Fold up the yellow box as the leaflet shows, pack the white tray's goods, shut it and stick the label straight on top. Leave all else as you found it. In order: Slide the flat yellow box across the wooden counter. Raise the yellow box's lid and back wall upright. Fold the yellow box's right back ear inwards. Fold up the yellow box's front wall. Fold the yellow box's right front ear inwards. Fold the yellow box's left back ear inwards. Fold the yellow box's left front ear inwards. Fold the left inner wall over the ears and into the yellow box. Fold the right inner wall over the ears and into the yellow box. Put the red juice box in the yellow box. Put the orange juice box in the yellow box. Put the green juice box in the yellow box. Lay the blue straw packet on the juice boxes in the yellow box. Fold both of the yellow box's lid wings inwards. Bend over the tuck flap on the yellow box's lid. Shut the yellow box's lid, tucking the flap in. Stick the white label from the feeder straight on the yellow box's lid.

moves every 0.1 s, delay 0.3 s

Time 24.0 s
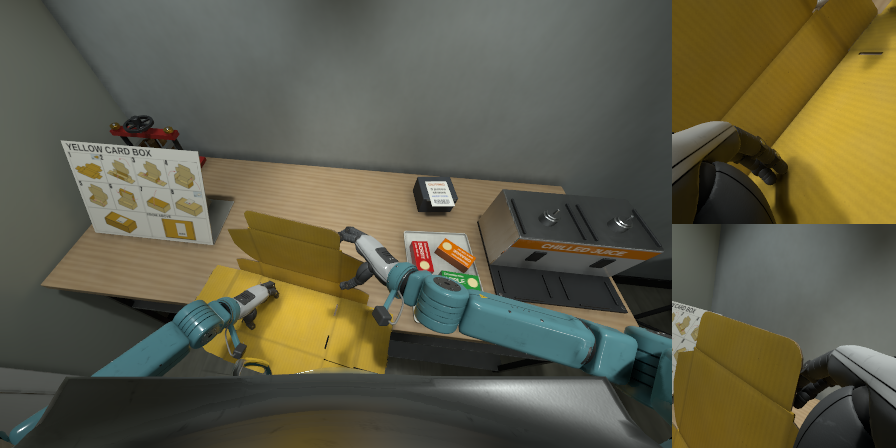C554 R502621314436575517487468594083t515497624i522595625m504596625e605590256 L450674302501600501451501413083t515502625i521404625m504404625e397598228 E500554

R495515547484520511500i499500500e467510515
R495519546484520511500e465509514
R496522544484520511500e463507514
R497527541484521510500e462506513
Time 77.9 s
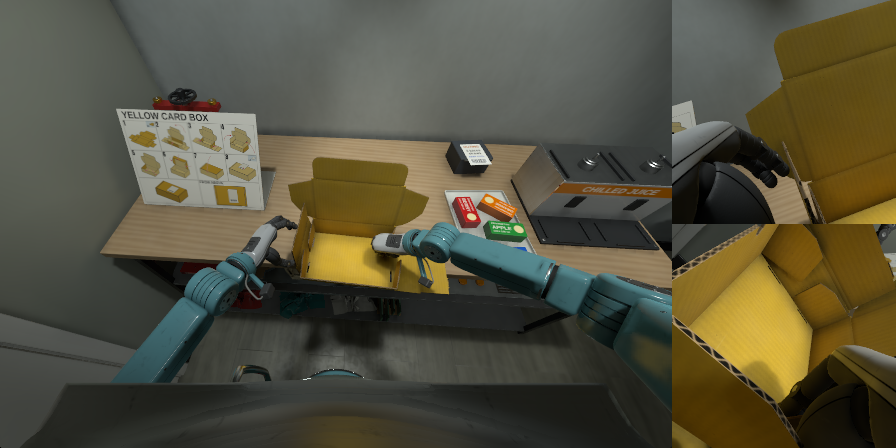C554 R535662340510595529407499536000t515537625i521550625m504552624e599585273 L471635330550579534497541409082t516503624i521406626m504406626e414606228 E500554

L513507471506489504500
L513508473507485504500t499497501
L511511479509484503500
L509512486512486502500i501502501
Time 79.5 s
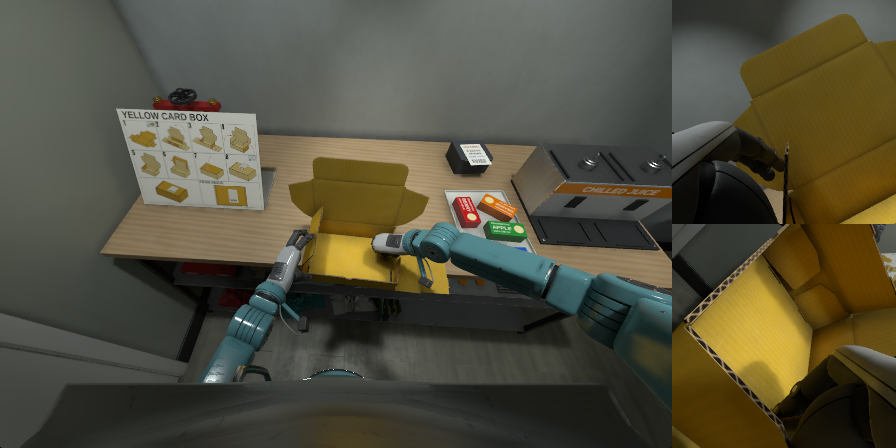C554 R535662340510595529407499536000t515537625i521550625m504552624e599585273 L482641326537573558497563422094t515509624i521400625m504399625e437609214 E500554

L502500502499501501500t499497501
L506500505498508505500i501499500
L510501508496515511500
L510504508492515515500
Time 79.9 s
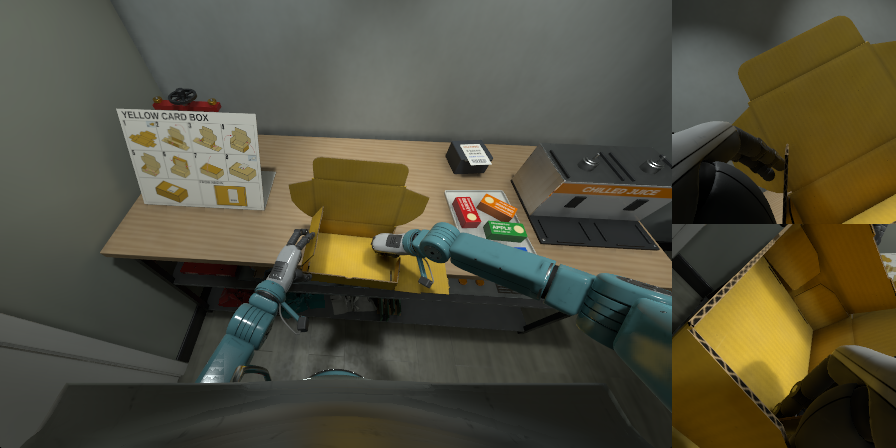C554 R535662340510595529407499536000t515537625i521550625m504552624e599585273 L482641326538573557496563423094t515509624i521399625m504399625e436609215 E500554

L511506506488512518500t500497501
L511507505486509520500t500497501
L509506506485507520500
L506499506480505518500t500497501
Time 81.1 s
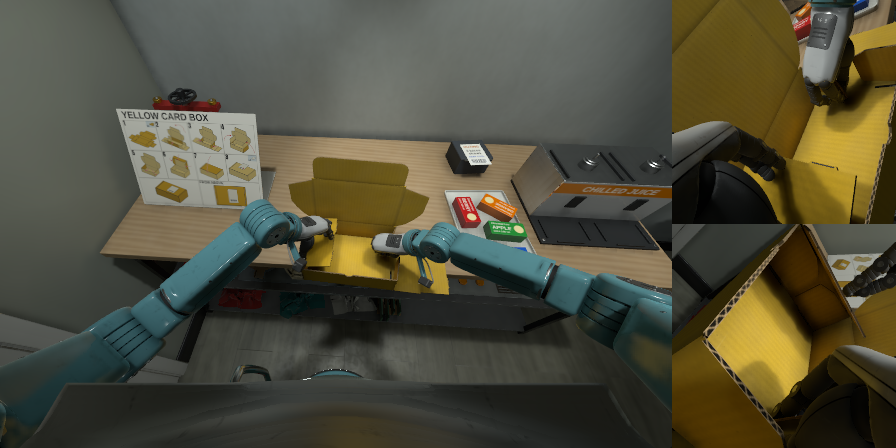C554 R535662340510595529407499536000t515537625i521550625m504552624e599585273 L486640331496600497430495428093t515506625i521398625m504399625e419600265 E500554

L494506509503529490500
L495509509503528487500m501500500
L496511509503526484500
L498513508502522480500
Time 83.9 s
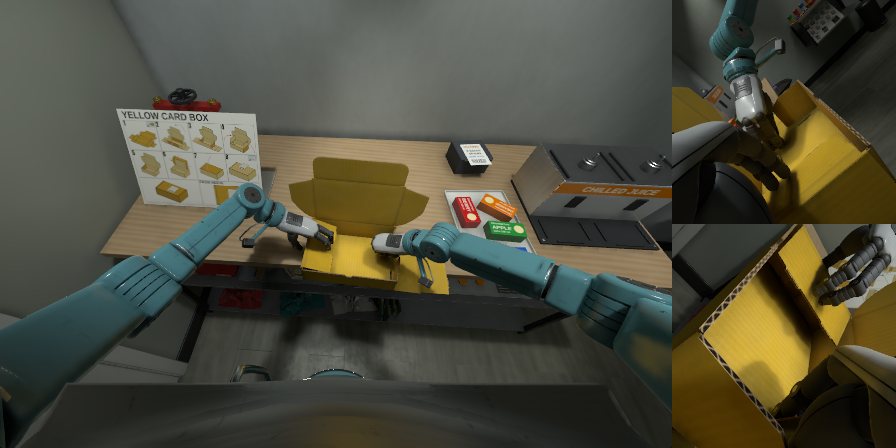C554 R535662340510595529407499536000t515537625i521550625m504552624e599585273 L484651339523597499403523506067t515495624i521412625m504413625e425590282 E500554

L503508510510502500500t500495500
L502509507510501500500t500494500i499506500m500502500
L502509506509500499500
L501509506508499499500t500496500m500503500
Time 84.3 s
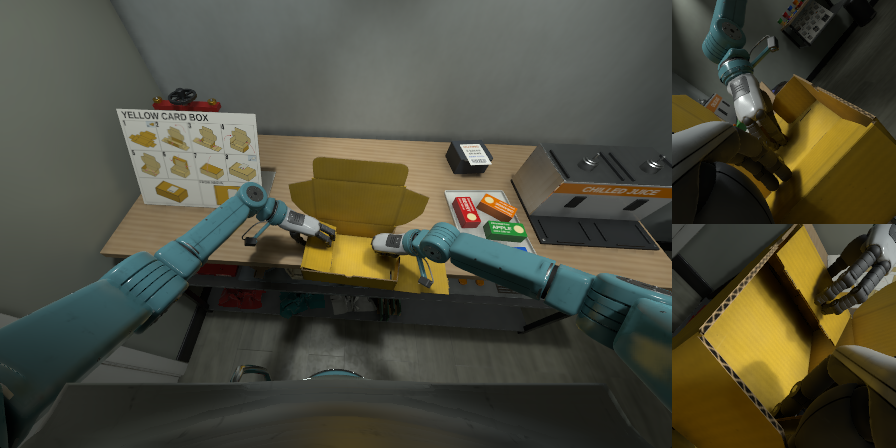C554 R535662340510595529407499536000t515537625i521550625m504552624e599585273 L485652343524597509404523514059t515488624i522414625m504413625e427589283 E500554

L499509506506500499500t500495500i500506500m500503500
Lt500494500m500503500
L500503503i500505500m500503500
Lt500495499i500505500
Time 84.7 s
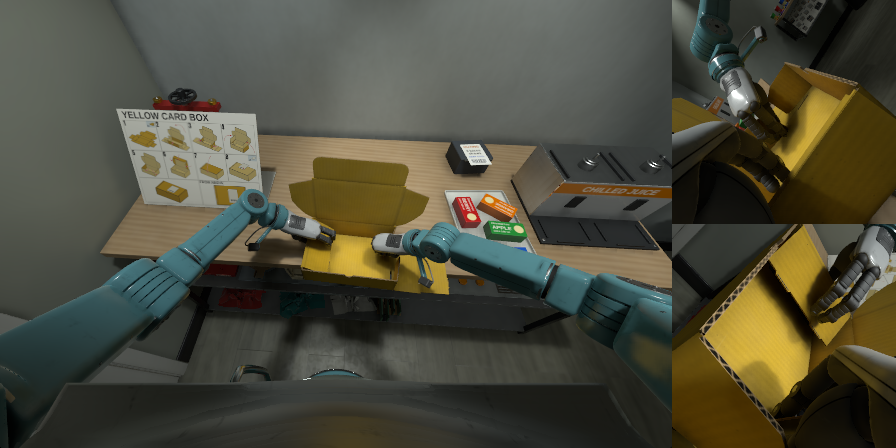C554 R535662340510595529407499536000t515537625i521550625m504552624e599585273 L486655346526594521404522517053t515485624i521418625m504416625e428591282 E500554

Lt499495499i500506500m500502500
Lt499494499m500502500
L501502502t499494499i499506499
L500503503t499492499i499507499m500502500
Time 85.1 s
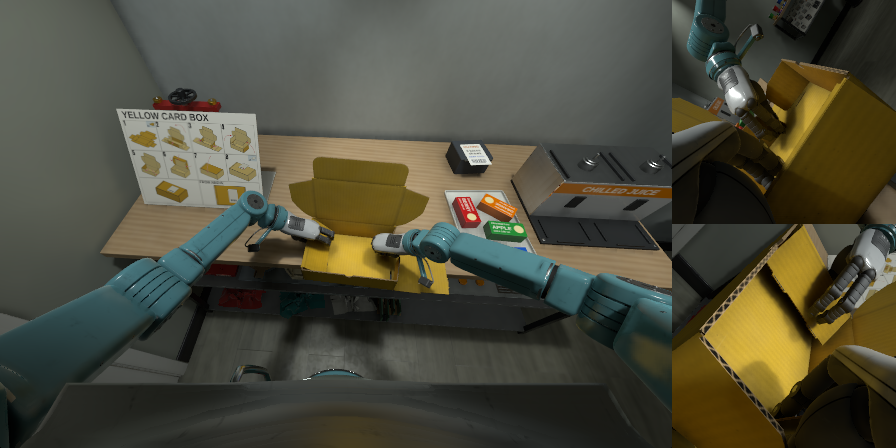C554 R535662340510595529407499536000t515537625i521550625m504552624e599585273 L485656347526594522404522518048t516483624i522420626m504419625e428591282 E500554

L499504504500501500500t499491499m500503500
L499505504t499490499i500507500
L499504503500501500500t499490498i500508499m500503499
Lt500490498i500509499m500503499
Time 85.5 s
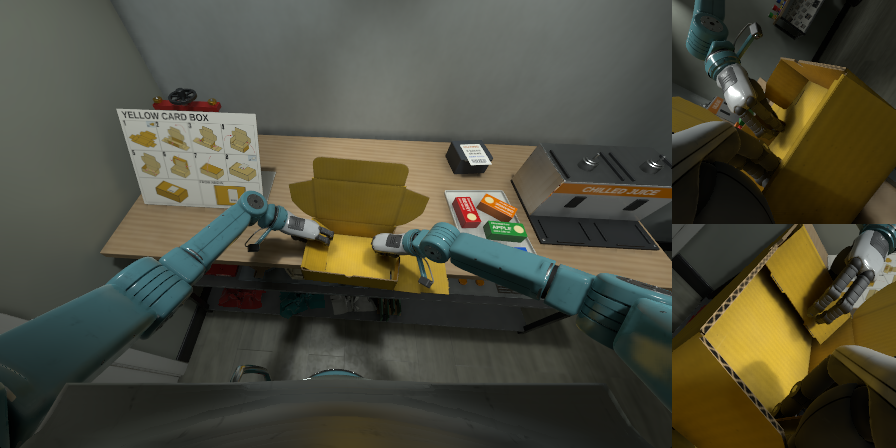C554 R535662340510595529407499536000t515537625i521550625m504552624e599585273 L485657347526594522404522518044t516480624i521422625m504421625e429591282 E500554

Lt500490498i499509498m500504499
Lt500489499i499509499
Lt500488498i500509499m500503500
Lt500486497i500509499m500503500
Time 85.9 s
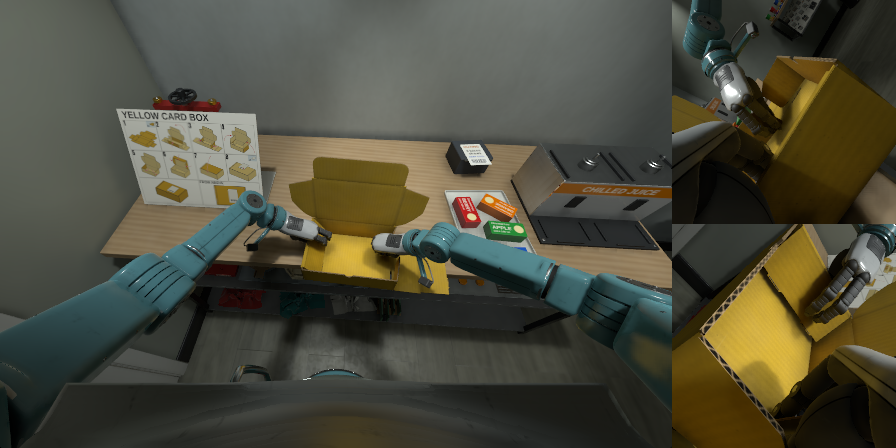C554 R535662340510595529407499536000t515537625i521550625m504552624e599585273 L484658348526594522404522519035t516475623i522426625m505425624e430590283 E500554

L502501502499501498500t500485496i500509498m500504500
L501500502499501496500t500483496i499509498m500504500
L500499502499501495500t500483496i499509498m500504500
L500499501499502494500t500483495i500509498m500504499
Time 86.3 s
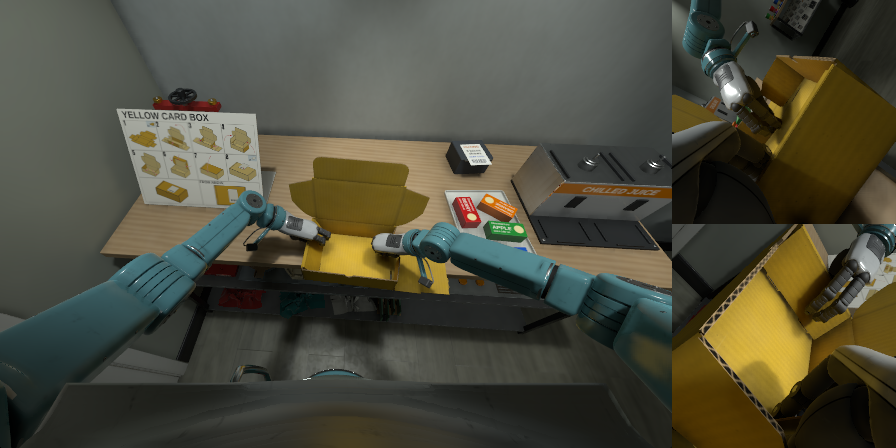C554 R535662340510595529407499536000t515537625i521550625m504552624e599585273 L484658348525594522404521519027t516473623i521432625m505429624e430590283 E500554

Lt501482495i500512497m500504499
Li500514496m500504499
L503498500500500499500t501481494
Lt501480493i499514496
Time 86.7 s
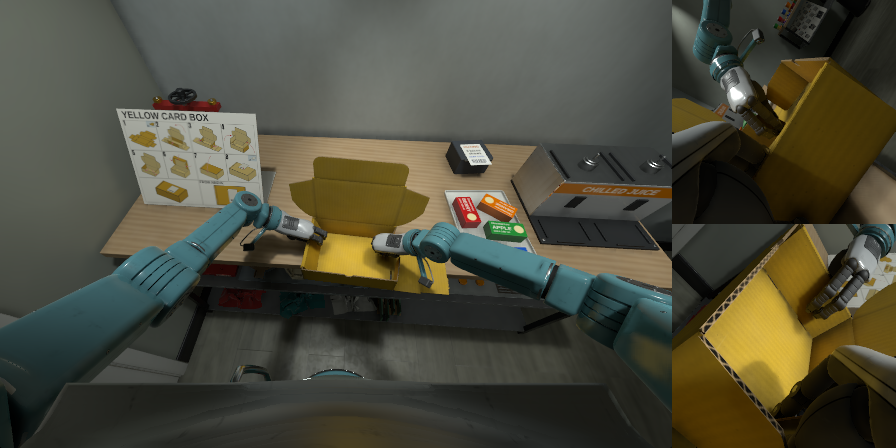C554 R535662340510595529407499536000t515537625i521550625m504552624e599585273 L482658348532593521406528521020t515469623i521433625m505433624e432588285 E500554

Lt501479492m500503499
Lt501478492i499514495
L502498501t501477492i499515495m500504499
L500498501500501498500t502477491i500516495
L498498502500501497500t502476490i500517494
L497498502t502473489i499520493m500508497
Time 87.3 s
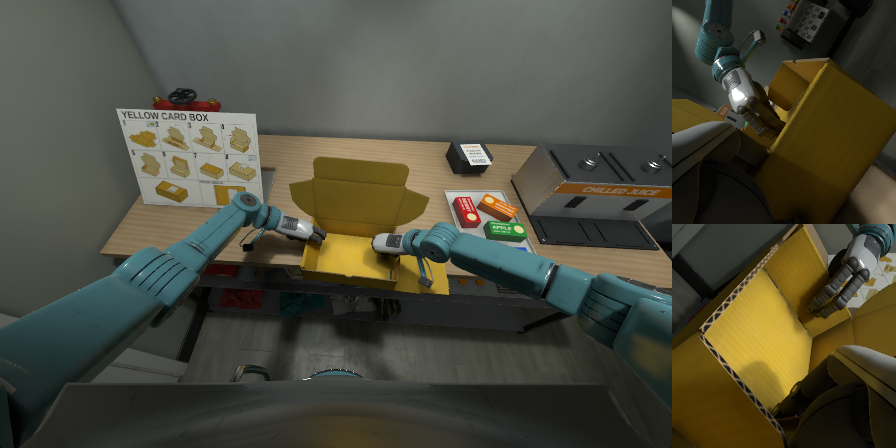C554 R535662340510595529407499536000t515537625i521550625m504552624e599585273 L482658348532592521406528520018t515468623i521435625m505435624e432588285 E500554

hold
Lt502473489i499522492m500509497
L498499501t502472488i499523491
hold
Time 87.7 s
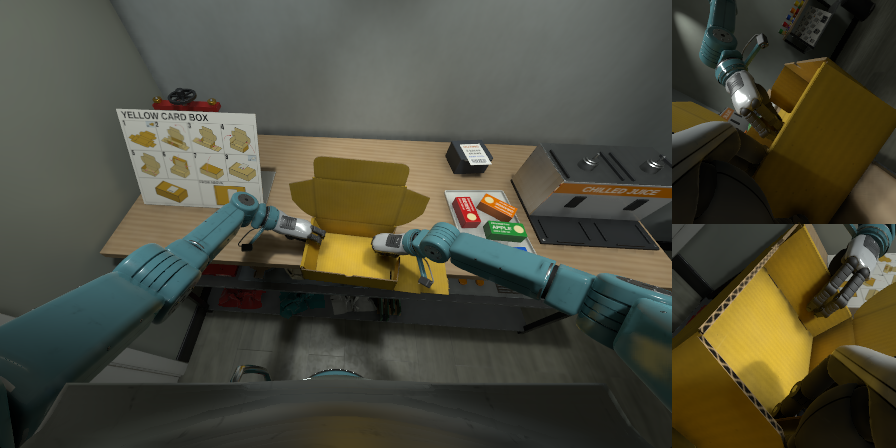C554 R535662340510595529407499536000t515537625i521550625m504552624e599585273 L482658348535592521407530521018t516467623i521434625m504434624e432588286 E500554

Lt502471487i499525491m500511496
hold
Lt503470486i500526490
L498499501500500501500
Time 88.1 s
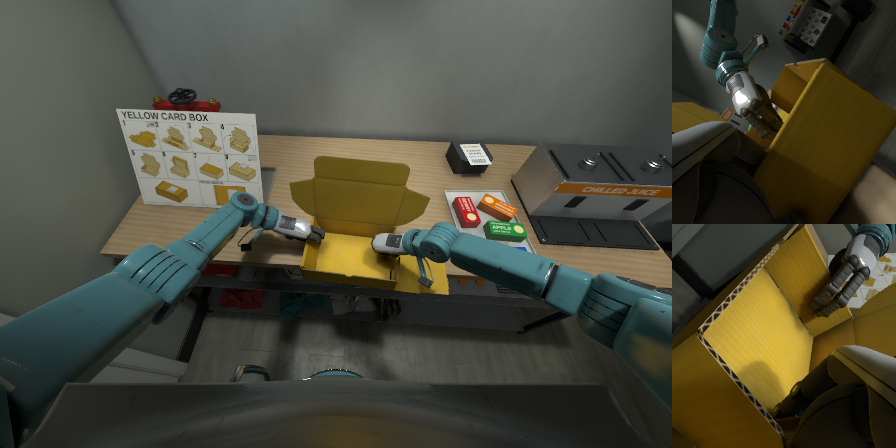C554 R535662340510595529407499536000t515537625i521550625m504552624e599585273 L481658348535591521407530521017t515466623i520433625m504434625e432588286 E500554

L497499501t503468485i498527489m501512495
L497499501500500502500
hold
hold
hold
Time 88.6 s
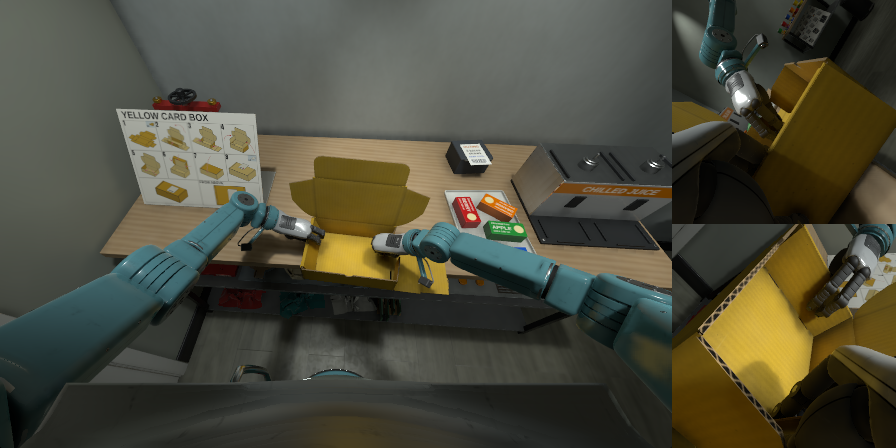C554 R535662340510595529407499536000t515537625i521550625m504552624e599585273 L481658348534592521407530521016t516466623i522434626m504434624e432588286 E500554

hold
hold
L498499502500500499500
L497499502499500498500
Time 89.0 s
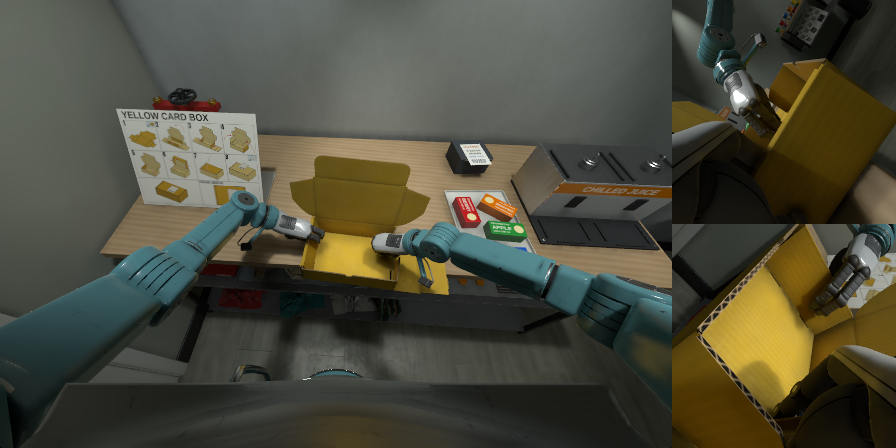C554 R535661340510595529407499536000t515537625i521550625m504552624e599585273 L481657348533592521407528521013t515464623i519437625m504436624e431588285 E500554

L497498502499500498500
hold
L498498502500500499500
hold
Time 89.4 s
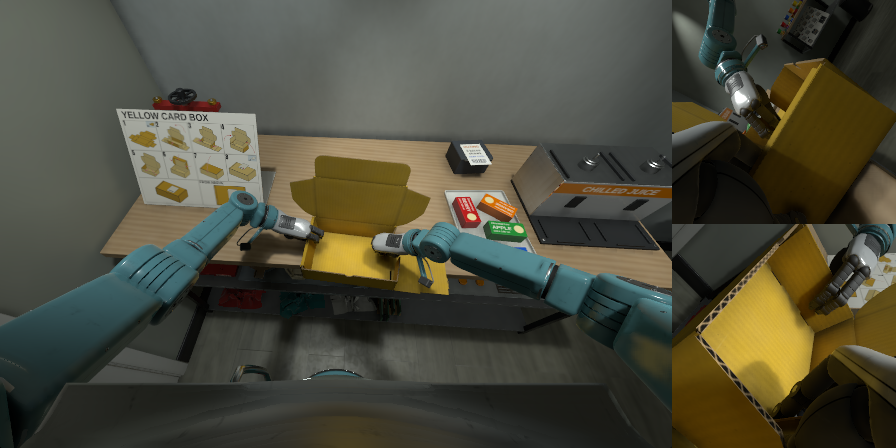C554 R535661340510595529407499536000t515537625i521550625m504552624e599585273 L481657348534592520407530521010t514463623i519439624m505438623e432588286 E500554

hold
Lt504469485i501524490m500511496
hold
L499499501
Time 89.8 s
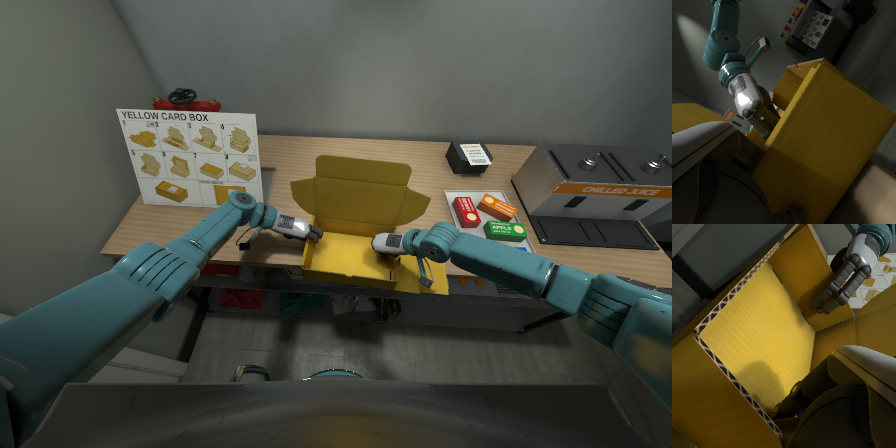C554 R535661340510595529407499536000t515536625i521550625m504552624e599585273 L481657348536591520408531522008t514462622i519439624m505438623e432587287 E500554

Lt503469484i497520491
hold
hold
hold
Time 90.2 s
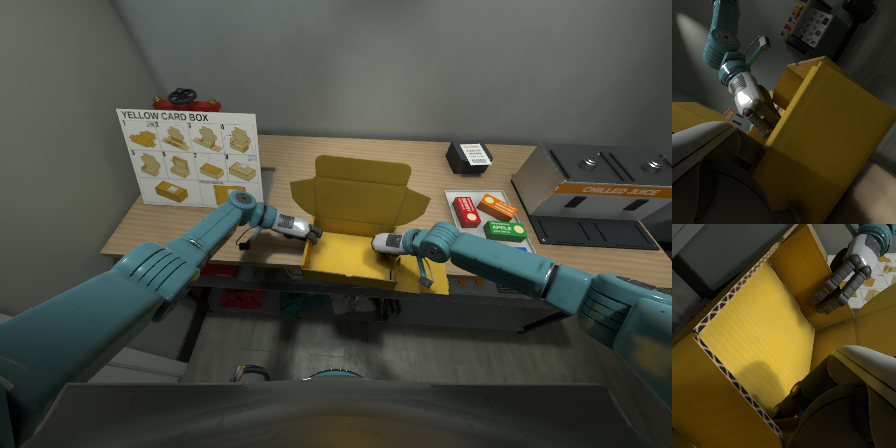C554 R535661340510595529407499536000t515536625i521550625m504552624e599585273 L481657348535591520407531521004t516461623i523443624m504441623e432587286 E500554

hold
L499497500t501484493i498510496m500504498
L499496500t500501500i500501500m500501500
L499496501i500499500m500499500
L499493501t500501500i501499500m500498500
L499479499t500501500i500498500m500498500
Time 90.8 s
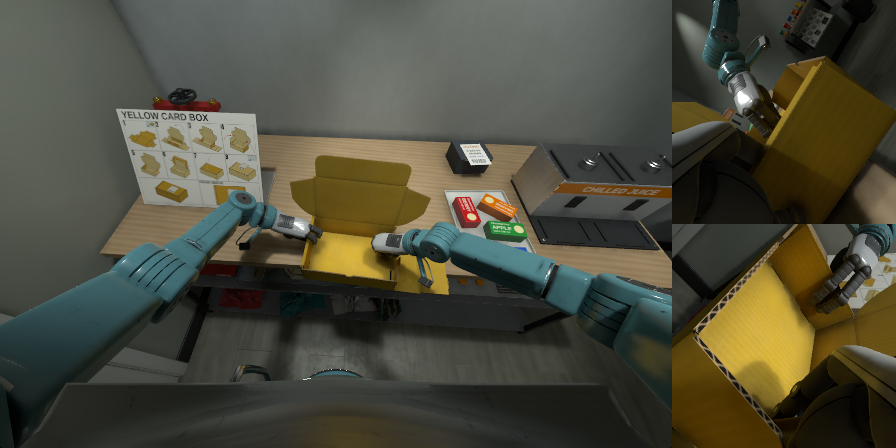C554 R535661340510595529407499536000t515536625i521550625m504552624e599585273 L481657348535591520407531521005t516461623i523442624m504441623e431588286 E500554

L499464496t500502500i500498500m500497500
L499458493499496500500t500512500i500490500m500491501
L499459490498491499500t500517501i499485501m500484502
L500472487497483498500t500520501i498481501m500481502e467510472
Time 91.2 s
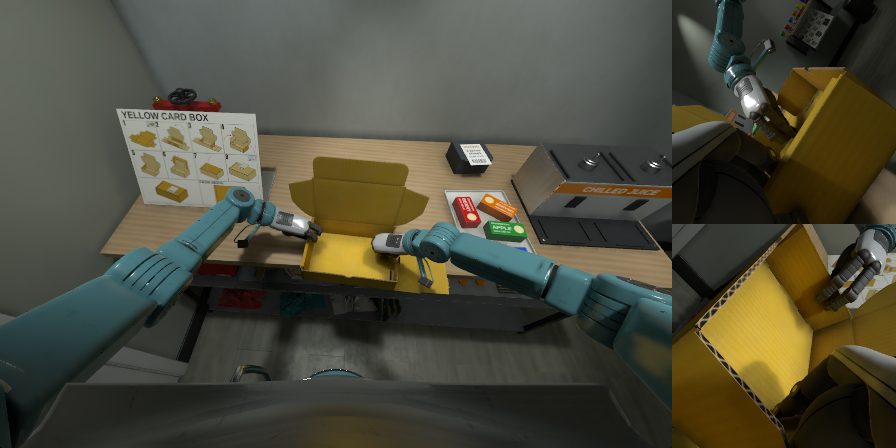C554 R535662340510595529407499536000t515537625i521550625m504552624e599585273 L480652348535591520407531521010t516464623i524440625m504439623e428589284 E500554

L501488486495475498500t500519501i498482501m500481501
L501500485494470498500i499489500m500488500
L501503485494468497500m500496500
L502503485495468497500e496517461
